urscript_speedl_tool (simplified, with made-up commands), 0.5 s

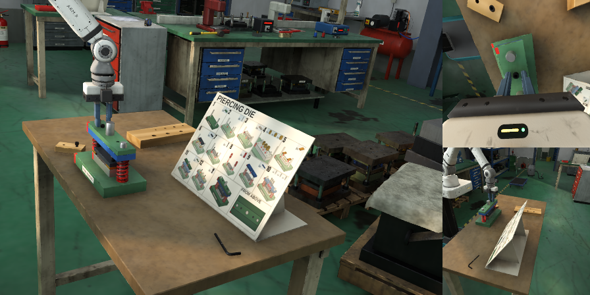R -306 498 1355, 1 100 0, 90 -1 44, 21. Base. Camera 652, 4 37 93, 99 -11 0

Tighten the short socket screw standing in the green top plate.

speedl(in_tool([0.001, 0.001, 0.000, 0.01, 0.00, -2.24]), a=5)
rq_move(207)
set_base([0.000, 0.000, 0.000])
